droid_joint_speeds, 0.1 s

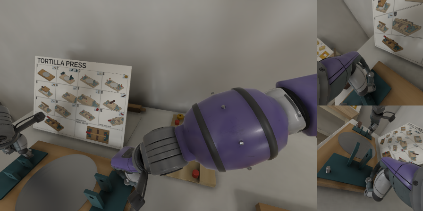R joints 129 7 -116 116 55 -37 58, 353 154 36, 0 0 -100, 32 95 0, 7, tips 18 31 107, 18 61 108, 6 44 65, -10 42 57. L joints 69 103 -65 124 47 -74 109, 348 515 37, 0 -1 -100, -32 -95 1, 8, tips 18 -31 107, 18 -62 108, 6 -45 65, -10 -42 57. Torso joints 410. Base. Camera 178 22 445, 78 20 -59, 25 -97 0

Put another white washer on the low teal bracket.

[-0.03, 0.00, -0.01, 0.00, -0.04, -0.01, 0.01, 0.96, 0.000, 0.000, 0.000, 0.000, 0.000, 0.000, 0.000, 0.000, 0.000, 0.000, 0.000, 0.000, -0.03, -0.05, -0.02, -0.01, -0.05, -0.01, 0.05, 1.00, 0.000, 0.000, 0.000, 0.000, 0.000, 0.000, 0.000, 0.000, 0.000, 0.000, 0.000, 0.000, 0.000, 0.000, 0.000, 0.00]
